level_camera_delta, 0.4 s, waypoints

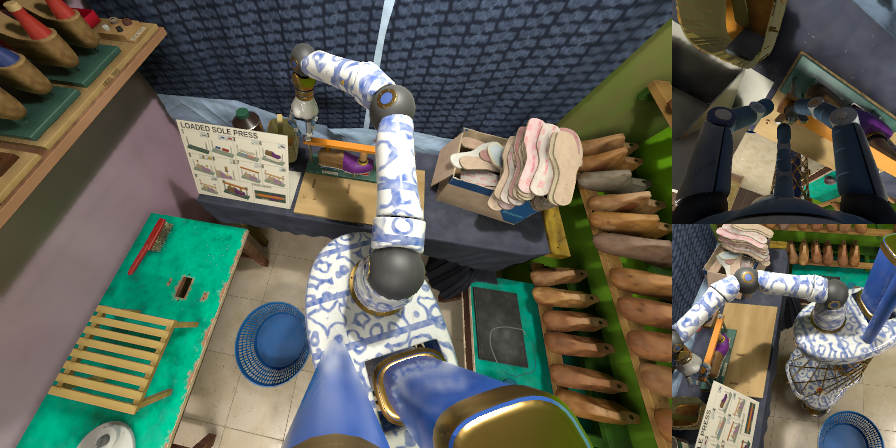R -116 632 654, -11 99 -5, 98 10 -18, 28, tips 0 -22 147, 19 11 147, -19 11 146. Base. Head -15 66. Camera 1569, 0 91 41, 100 0 0

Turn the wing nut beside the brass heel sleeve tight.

R505501507488607495499i500500500m501500500 B500500500 E500500
